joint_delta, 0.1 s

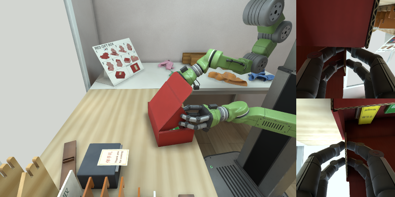R joints -13 -59 73 94 3 -65 -53, 512 -149 916, 81 -2 -58, 5 100 3, 0, tips 18 -6 147, 18 8 147, -18 8 146, -18 -6 146. L joints -41 -30 26 94 -82 -51 20, 513 50 901, 100 5 5, -4 100 -3, 0, tips 18 6 147, 18 -8 147, -18 -7 147, -18 7 146. Torso joints 659. Base. Camera 718 469 1258, -15 -85 -51, -98 18 -1

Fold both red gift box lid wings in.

R495497486508478524503501t500513494i500483492m500485493r500516492 L501508486495469500534501t500487494i500518491m500517492r500485493 B500500500
